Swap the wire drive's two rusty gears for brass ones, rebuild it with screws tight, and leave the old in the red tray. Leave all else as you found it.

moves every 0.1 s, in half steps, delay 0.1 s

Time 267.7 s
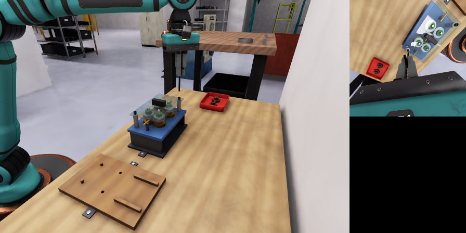C529 R502546408500600500408500462005

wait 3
R496496498
hold
hold
R497498497
R497504497
R497508497
R496512498
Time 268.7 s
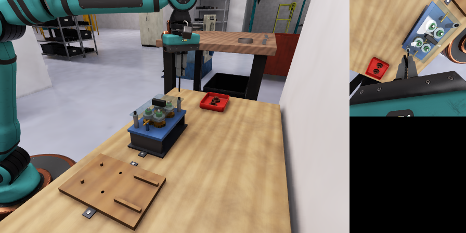C529 R502546408500600500408500461005

R496512498
R496512498
R496512498
R497512497
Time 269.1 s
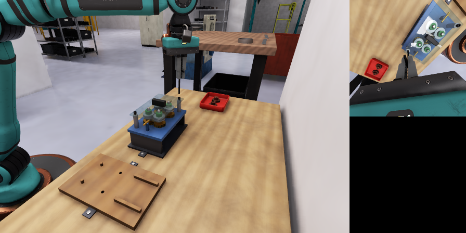C529 R501548408500600500408500461005

R496512498
R496512498
R498512499
R498512499
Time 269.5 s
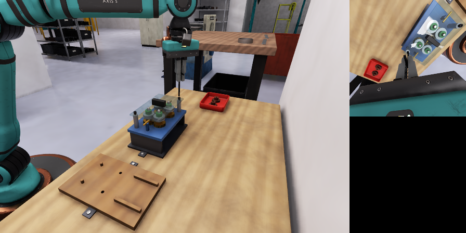C529 R501551408500600500408500461005

R498510499
hold
R498496499
hold
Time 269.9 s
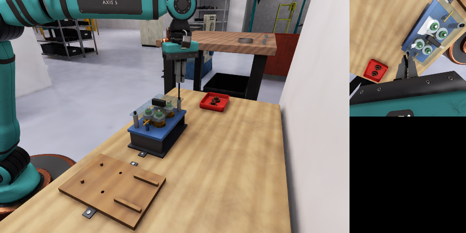C529 R501552408500600500408500461005

hold
hold
hold
hold
R496498498500508500500
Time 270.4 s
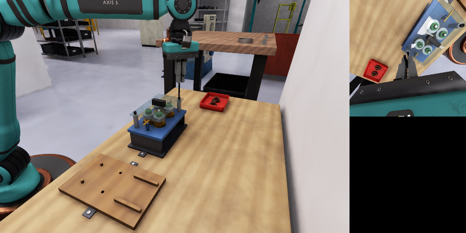C529 R501552408500600500408500461005

R496500498500522500500
R494502498500538500500
R494502498500548500500
R494502498500552500500
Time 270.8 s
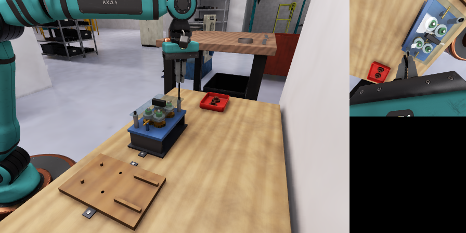C529 R501552408500600500404500472005

R494502499500554500500
R492502499500556500500
R492502499500556500500
R492502498500556500500
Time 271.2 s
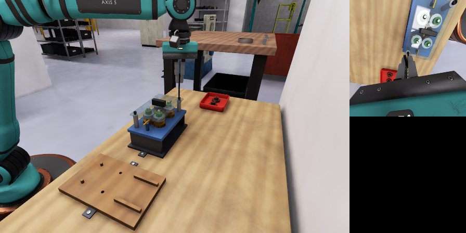C529 R500552408500600500400500501005

R494502498500556500500
R494504499500556500500
R494504499500556500500
R494502500500556500500
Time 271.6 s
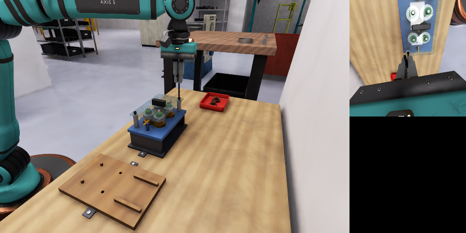C529 R500552408500600500405500530005

R494502500500556500500
R494504501501556502500
R494504501500556500500
R494502501500554500500
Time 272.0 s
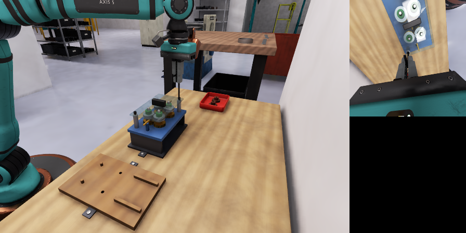C529 R499552408500600501417500556005

R494502502498554501500
R496502501498554501500
R496502501499556501500
R496502502500556500500
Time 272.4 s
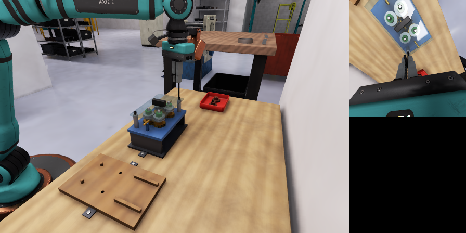C529 R499552409500600500437500577005

R496502502500556500500
R496502502500556500500
R495502502499556502500
R495500502499556502500
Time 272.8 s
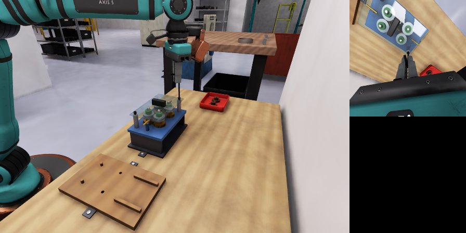C529 R499552409501600501462500592005

R495500502499556502500
R495502503499556502500
R495502503500556502500
R496502503500556502500
